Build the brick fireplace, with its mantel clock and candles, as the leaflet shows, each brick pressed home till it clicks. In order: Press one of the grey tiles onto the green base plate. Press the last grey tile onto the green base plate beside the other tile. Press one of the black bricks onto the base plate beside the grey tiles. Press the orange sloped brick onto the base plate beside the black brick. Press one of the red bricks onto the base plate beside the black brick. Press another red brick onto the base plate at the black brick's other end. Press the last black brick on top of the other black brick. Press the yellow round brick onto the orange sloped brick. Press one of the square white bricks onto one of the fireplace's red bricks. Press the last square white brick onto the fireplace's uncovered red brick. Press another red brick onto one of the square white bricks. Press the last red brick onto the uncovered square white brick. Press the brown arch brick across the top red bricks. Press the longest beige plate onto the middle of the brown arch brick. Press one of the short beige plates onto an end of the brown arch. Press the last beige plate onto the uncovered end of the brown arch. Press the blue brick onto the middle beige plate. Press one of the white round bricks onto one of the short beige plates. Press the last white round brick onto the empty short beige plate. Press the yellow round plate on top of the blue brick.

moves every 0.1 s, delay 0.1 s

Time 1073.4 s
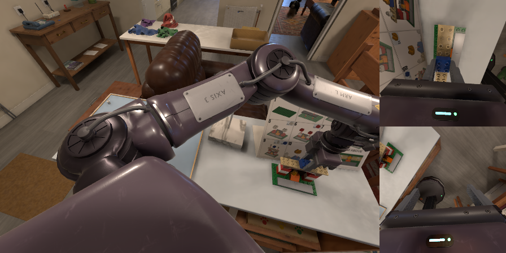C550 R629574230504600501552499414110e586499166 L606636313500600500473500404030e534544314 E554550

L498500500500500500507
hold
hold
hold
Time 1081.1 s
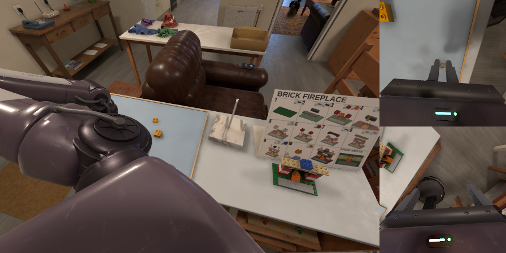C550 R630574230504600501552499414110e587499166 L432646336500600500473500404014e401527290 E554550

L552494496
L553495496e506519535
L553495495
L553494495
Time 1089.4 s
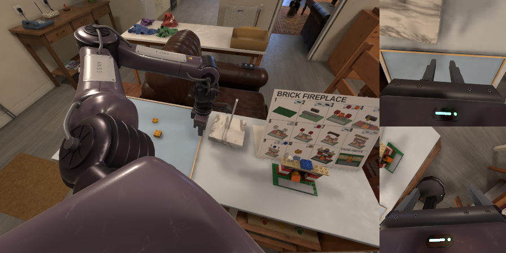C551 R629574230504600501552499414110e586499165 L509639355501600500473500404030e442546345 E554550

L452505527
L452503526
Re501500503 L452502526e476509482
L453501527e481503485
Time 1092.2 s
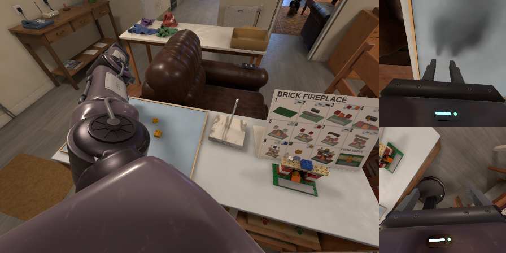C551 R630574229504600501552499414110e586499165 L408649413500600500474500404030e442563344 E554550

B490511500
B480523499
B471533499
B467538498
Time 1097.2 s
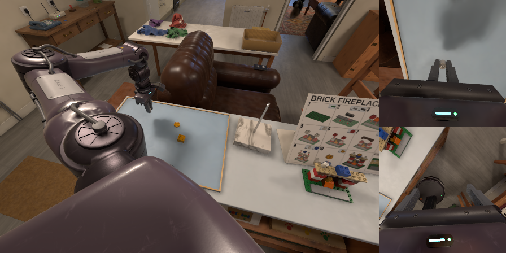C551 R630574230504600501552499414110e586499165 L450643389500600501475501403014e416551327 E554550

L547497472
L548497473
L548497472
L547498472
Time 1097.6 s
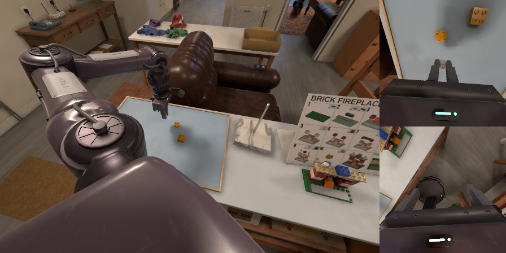C551 R630574230504600501552499414110e586499165 L471642377500600501475501403014e418552330 E554550

L547499472
L547497472
L547496472
L547494472
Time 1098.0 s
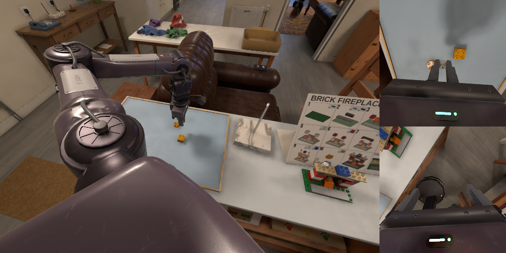C551 R629574230504600501552499414110e586499165 L492641366500600501475501403014e426553336 E554550

L547492473
L546491473e538500519
L546489472e540497517
L546488473e544495515
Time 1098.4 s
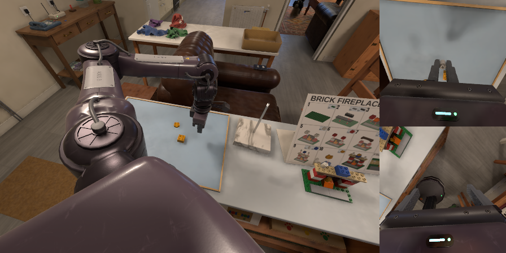C551 R629575230504600501552499414110e586499165 L513639354500600500475500403014e440555344 E554550

Re501501503 L546488473e548489512
L546487473e550481509
L546487473e553475504
L546487473e555474499
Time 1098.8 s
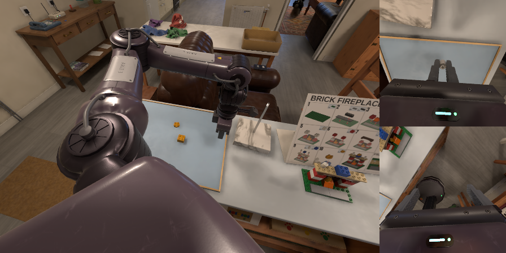C551 R629574229504600501552499414110e586499165 L534633343500600500475500403014e460549350 E554550

L546487474e553472494
L547488477499501499500e553470488
L548489482e552477484
L550489489e551489482
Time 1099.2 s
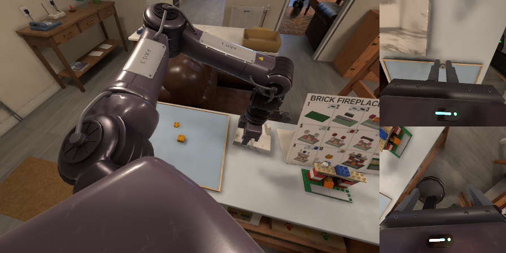C550 R629574229504600501552499414110e586499165 L555628333500600500474500403014e483537348 E554550

L552490496e549496480
L552492504
L548494509
L540499510
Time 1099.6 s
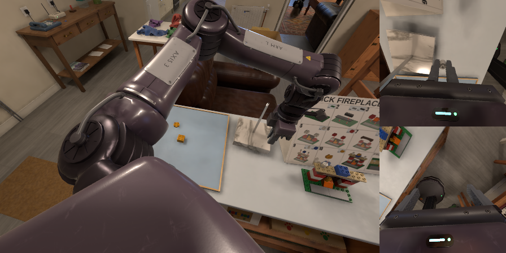C550 R629575229504600501552499414110e585499165 L578624333500600499474499403014e504533339 E554550

L529504509
L515507505
L505506502
L499504501
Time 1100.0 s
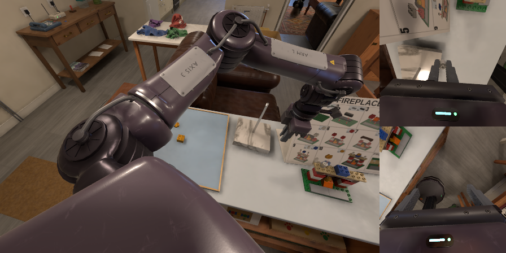C550 R629575229504600501552499414110e585499165 L589626336500600500474500404014e516536332 E554550

hold
hold
hold
B501499500
B504493500
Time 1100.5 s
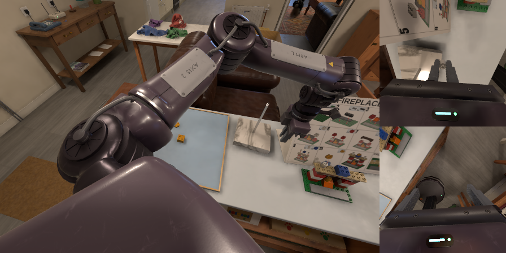C550 R629574229504600501552499414110e585499165 L589627336500600500474500403014e517537332 E554550

B508482500
B514471500
L503500496501500501500 B519462500
B523454500
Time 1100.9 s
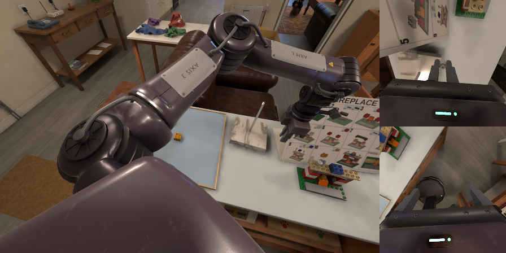C551 R630574229504600501552498414110e588499164 L590627336501600499474500403014e519537330 E554550

B526448500
B527445499
B528444499
B527446500
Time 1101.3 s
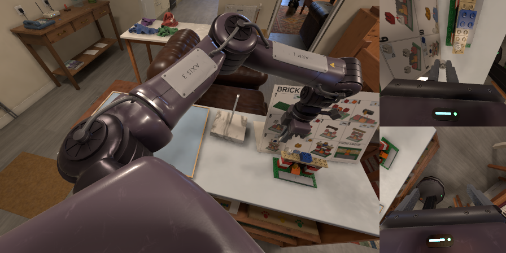C550 R629575230504600501552499414110e585499165 L589627336500600500474500403014e517537331 E554550

B526449500
B523454500
B519461500
B515470500
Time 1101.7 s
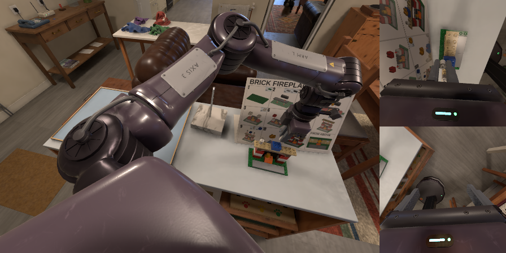C550 R629575230503600501552499414110e584499165 L589627336500600500474500403014e516537332 E554550

B510480500
B504491500
hold
hold
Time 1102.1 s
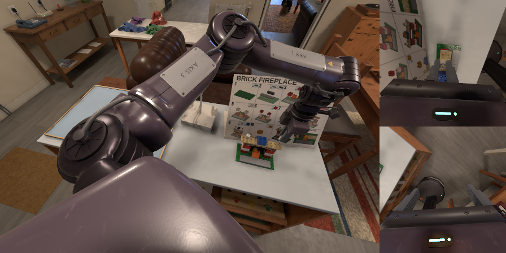C550 R628575230503600501552499414110e583499166 L588627337500600500474500403014e515537333 E554550

hold
hold
hold
hold
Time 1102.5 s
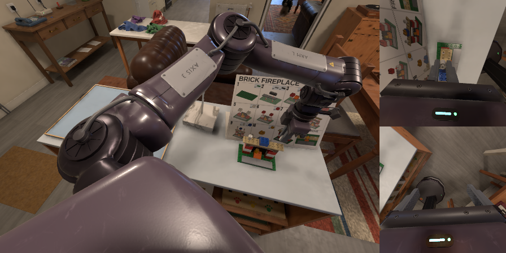C551 R629574229504600501552499414110e586499164 L590627336500600500474500403014e518537331 E554550

hold
hold
hold
L496509501
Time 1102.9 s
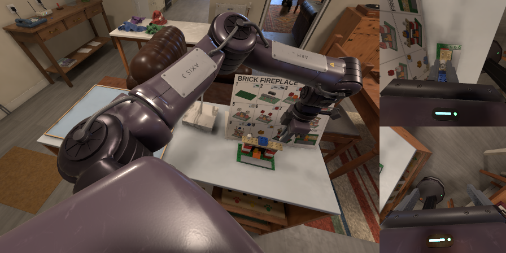C550 R629575229504600501552499414110e585499165 L589627336500600500474500403014e517537331 E554550

L495517501
L495515501500499500500
L497509501
L498504500
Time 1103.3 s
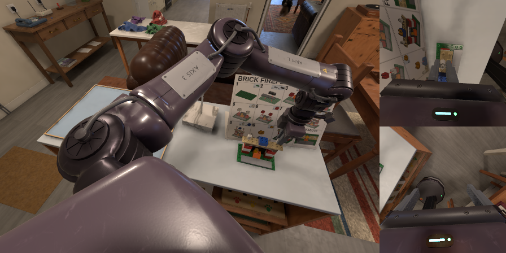C550 R629575229504600501552499414110e585499165 L588632336500600500474500403014e517540332 E554550

L498503499
L498503499
L499503500
L499504500
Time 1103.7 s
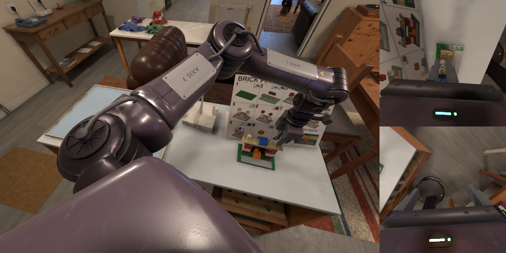C550 R629574229504600501552499414110e585499165 L588634336500600500475500403014e517541333 E554550

L498507500
hold
hold
L498504500
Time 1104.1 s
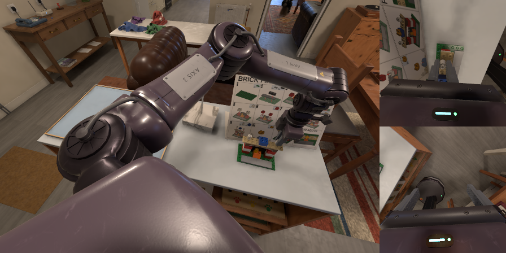C550 R629574230504600501552499414110e586499165 L589635337500600500475501403014e518541333 E554550

L498501500
L499500499
hold
L499501498
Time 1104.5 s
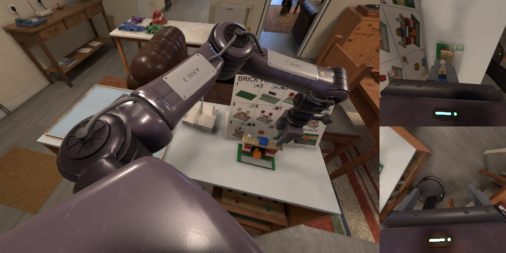C550 R629575230504600501552499414110e585499165 L588634337500600500475500403014e517541332 E554550

hold
L499504499
L498506500
hold
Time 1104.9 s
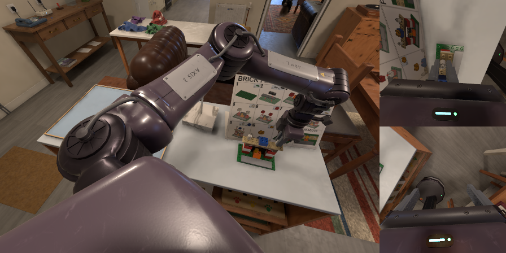C550 R629574229504600501552499414110e585499165 L589635336500600500475500403014e518541332 E554550

hold
L498502500
L498500500500500500510
L498500500500500500508
hold
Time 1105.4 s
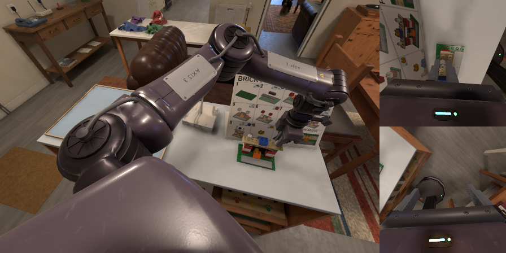C550 R629575229504600501552499414110e585499165 L588635336500600500475500403014e518542332 E554550

hold
hold
hold
hold
hold
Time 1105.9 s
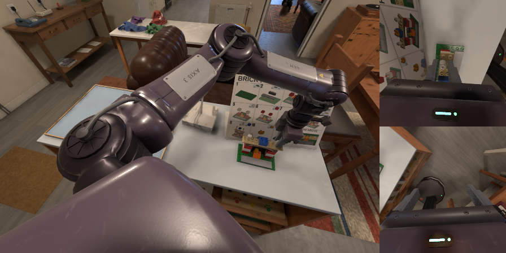C550 R629574229504600501552499414110e585499165 L588636336500600500475500403022e517542332 E554550

hold
hold
L499499499
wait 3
L497485500
L493472502499500499524
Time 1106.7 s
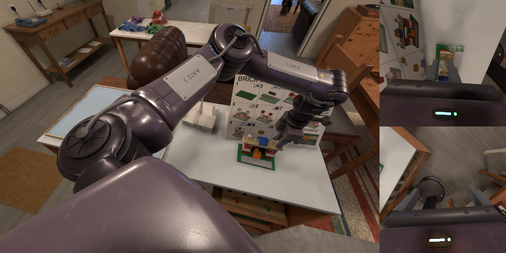C550 R629574229504600501552499414110e585499165 L588635336500600500475500403022e518542332 E554550

L477473508499499499500
L459482514500498500500e465486521
L450493517500498500500e458491523
L448502518499498500500e457498521
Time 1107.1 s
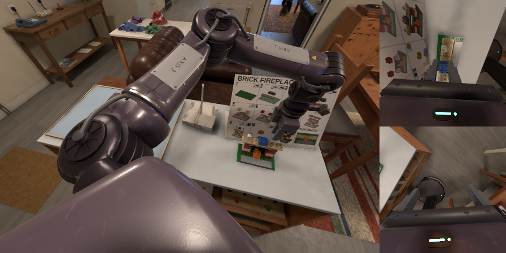C550 R629575229504600501552499414110e585499165 L579625339501600500476500403022e506535339 E554550

L448507518499498501500
L449507518500498501500
L448508517500498500500
L448508517500498500500
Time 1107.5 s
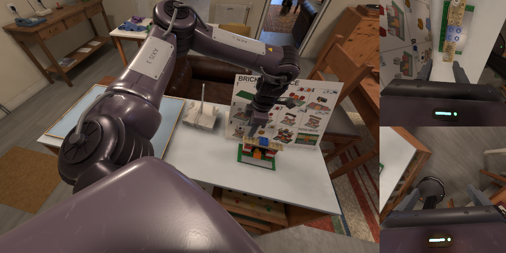C551 R629574229504600501552499414110e586499165 L557627347500600500479500402046e486535347 E554550

L448508517500498501500
L449509517500497501500e457507502
L449510517500497500500e456507498
L450510517500498500500e456513496
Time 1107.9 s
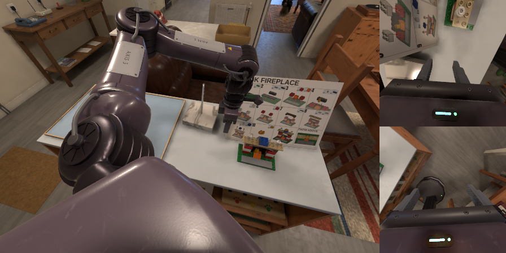C551 R629574229504600501552499414110e586499165 L535632355500600500483500402046e464539349 E554550

L450510517500498500500e457515493
L449510518500498501500
L449509519500498501500
L450508519500498500500
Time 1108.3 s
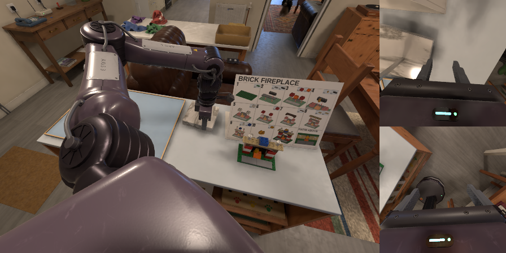C551 R629574229504600501552499414110e586499165 L513636363501600499486499401046e444545346 E554550

L451505521501497500500
L451503522
L452501523500498501500
L453500524500498500500e481506487
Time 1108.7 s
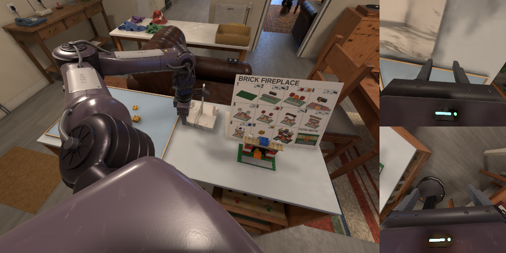C551 R629574230504600501552499414110e586499165 L491639372501600500489500401046e428554337 E554550

L452501525501498500500e484500489
L452501525501497501500e488499491
L452500524e492498495
L453500524500498500500e494493496
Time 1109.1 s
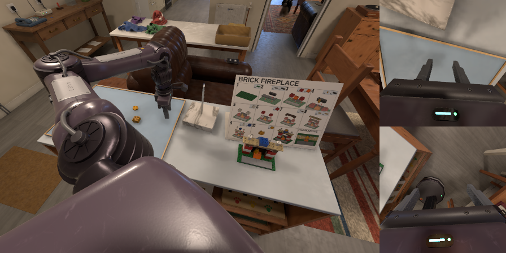C551 R629575230504600501552499414110e587499165 L469640383501600499493499400046e420556331 E554550

L453501524500497500500e498491499
L453502525e502493503
L453502525501498501500e506498505
L453502525501497501500
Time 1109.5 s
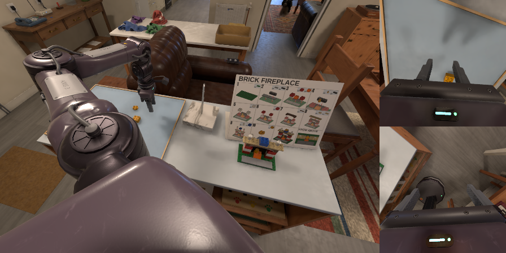C551 R630574230504600501552499414110e587499165 L448641394501600499496499400046e419553330 E554550

L453504524
L455508522500498500500
L464512518
L474516513501498501500
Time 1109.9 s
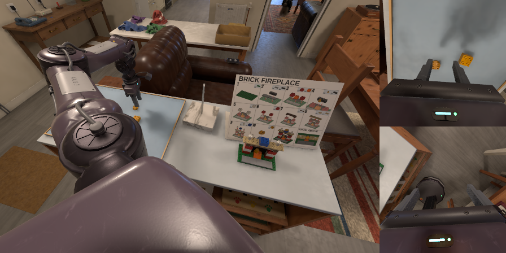C551 R630574230504600501552499414110e587499165 L428643405501600499499499400046e425553335 E554550

L486514507
L495509501
L499504498
hold
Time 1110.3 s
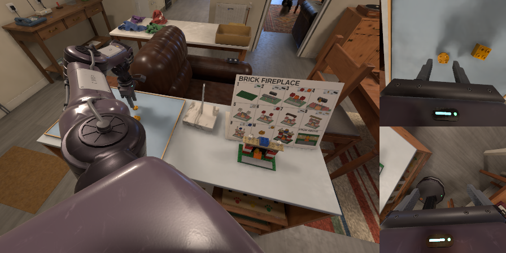C551 R630574229504600501552499414110e586499164 L420650409500600499501499400046e431556339 E554550

hold
hold
L500499499
hold
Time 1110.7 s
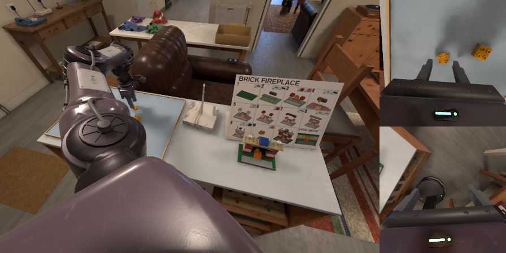C551 R630574229504600501552499414110e587499165 L420650409500600499501499400046e431556339 E554550

L500502498
L501507498
L501511498
L500513498
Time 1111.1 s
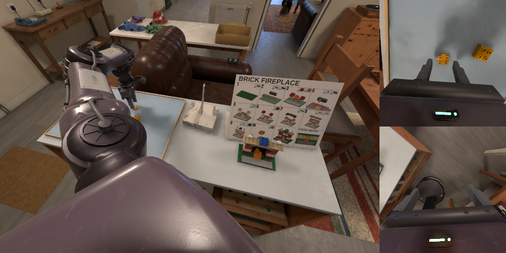C551 R630574229504600501552499414110e587499165 L421652409500600500501500400046e432556340 E554550

L500511498
L500507498
L500503498
hold
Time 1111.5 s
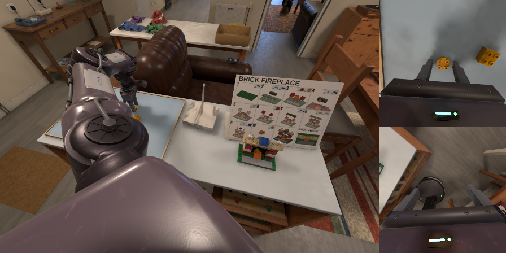C551 R630574229504600501552499414110e586499165 L421657409500600499501499400046e433557340 E554550

L500499499
L500499499501500500460
L500499499501500500460
L499499498500500500460
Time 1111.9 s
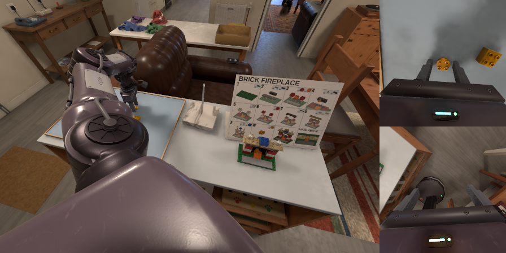C551 R630574229504600501552499414110e586499165 L421658409500600500501500400046e433557340 E554550

L500499498500500500460
L500499498500500500469
hold
hold
hold
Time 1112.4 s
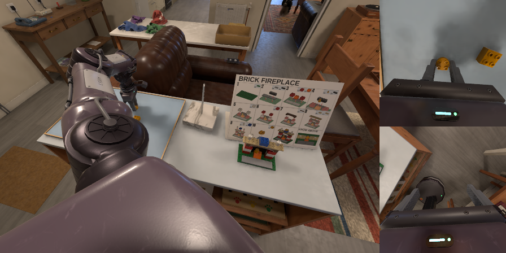C551 R630574229504600501552499414110e586499165 L421658409500600500501500400030e433557340 E554550

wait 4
L501499497
hold
L501499498
hold
hold
L505487496
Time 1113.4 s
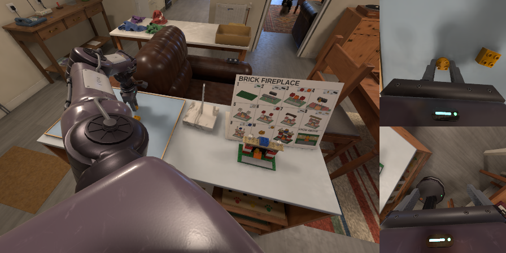C551 R630574229504600501552499414110e587499165 L421658409500600500501500400030e433557340 E554550

L512476492500501500500
L524474484500502500500
L537478477500502500500
L543484475500502500500
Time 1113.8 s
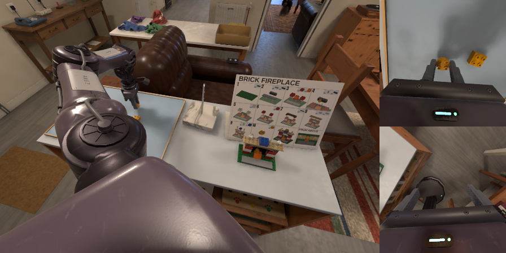C551 R630574229504600501552499414110e587499165 L427650405500600500499500400030e426554335 E554550

L545490474499503499500
L547492474499503499500
L546493474500502500500e498503498
L546493474500502500500
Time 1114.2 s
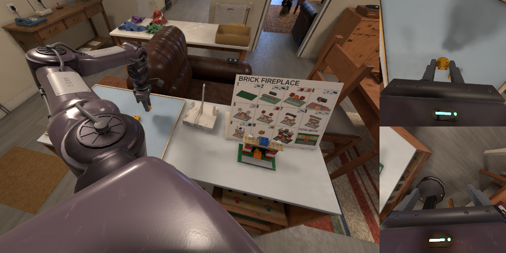C551 R630574230504600501552499414110e587499165 L447645395500600500496500400030e419552331 E554550

L546493474500502499500
L546494473500502499500
L545496473499503500500
L546498474499503500500
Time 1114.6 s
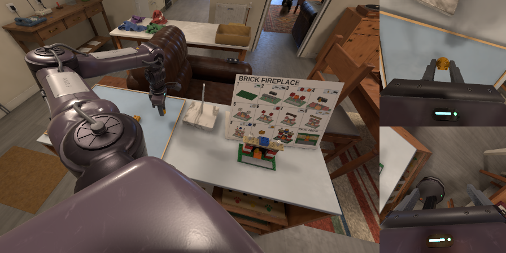C551 R630574230504600501552499414110e586499165 L467642384500600501493501400030e420552331 E554550

L546498474500502500500
L546498474500502500500
L546497474500502499500
L546495475500502499500
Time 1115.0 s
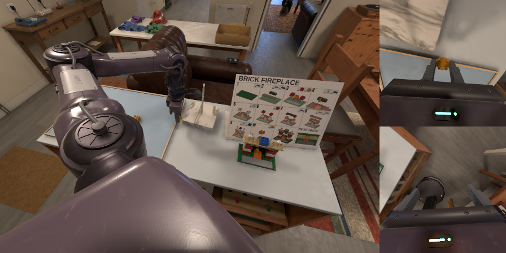C551 R629574230504600501552499414110e586499165 L488641373500600500489500401030e427553337 E554550

L546494476500503500500e532500518
Re502499502 L547492477e537497518
L547490478500502500500
L547488479500503500500
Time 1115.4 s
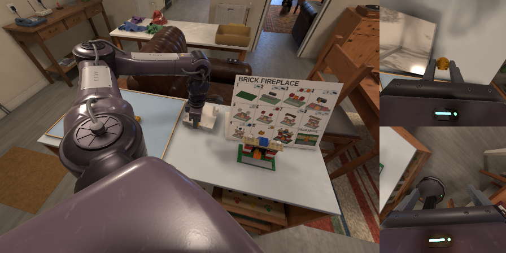C551 R629575230504600501552499414110e586499165 L508640363500600500486500401030e440554344 E554550

Re500500502 L547487479499503500500e545489512
L547487480499502499500e546481509
L547486481500502499500e548476505
L546487480500503500500e550475501
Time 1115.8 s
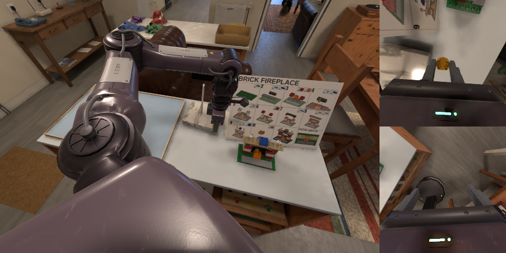C551 R629575229504600501552499414110e586499165 L530635355500600499482500402030e458549350 E554550

L546486481e553471495
L546486480500502500500e552474491
L547485481501503499500e548483489
L546487480e548486485
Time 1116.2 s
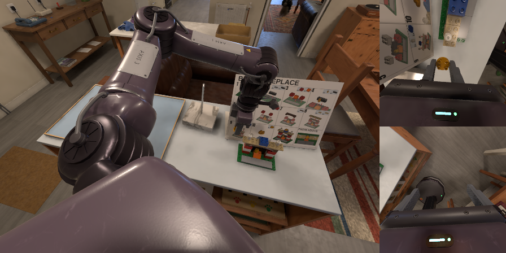C551 R629574229504600501552499414110e586499165 L550629347500600500478500402030e480537348 E554550

L544489481500502500500e547488482
L538494484500502500500e541496483
L528500487e532502486
L516504493500501499500
